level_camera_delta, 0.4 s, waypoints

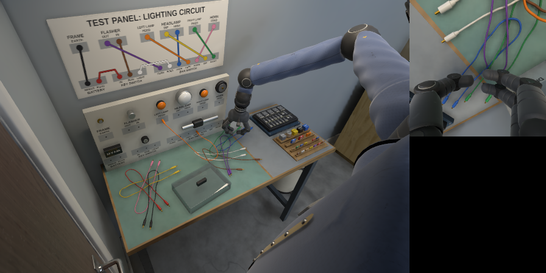R 192 867 978, -4 99 11, -98 -6 19, 14, tips 0 -19 159, 15 18 160, -15 18 160. Base. Camera 912, 2 68 74, 100 -3 0

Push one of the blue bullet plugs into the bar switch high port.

R432510474507478494501t500499500i500500500m500500500 B500500500
